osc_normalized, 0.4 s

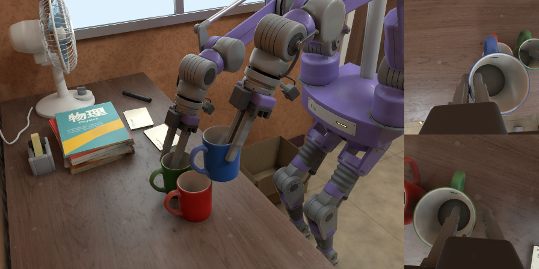R 694 109 872, 42 8 -90, 18 -98 -1, 34. L 633 297 997, 42 0 -91, 1 -100 0, 7. Camera 931 775 1407, -37 -75 -54, -89 46 -2

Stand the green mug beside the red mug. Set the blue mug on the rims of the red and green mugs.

[-0.013, 0.001, 0.049, 0.000, 0.000, 0.000, 0.14, 0.000, 0.000, 0.000, 0.000, 0.000, 0.000, 1.00]
